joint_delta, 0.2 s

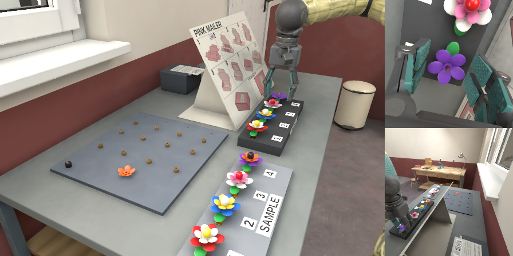R joints 151 84 33 139 -84 -88 -20, 458 -380 60, 0 1 -100, 95 -31 0, 60. Torso joints 525. Base. Camera 594 529 404, 13 -87 -48, -99 -16 1

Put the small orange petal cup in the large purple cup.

R509497506498513492500500
